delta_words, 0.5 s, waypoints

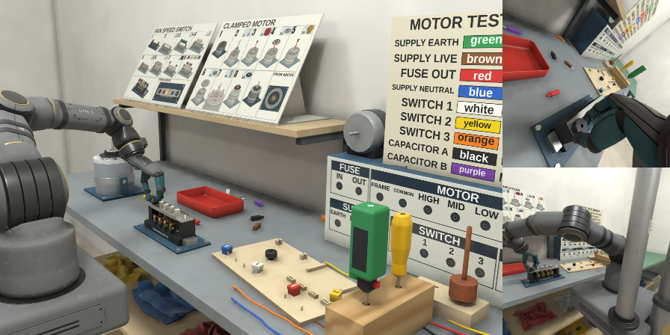R -251 361 1184, 0 100 0, 82 0 -57, 16, tips 12 25 104, 14 56 105, 3 51 104. Base. Camera 442, 0 23 97, 100 0 0

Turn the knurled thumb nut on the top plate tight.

R right 2 up 1 away 2 tipaway 0 open 16t501490499i500508499m501510500 B500500500
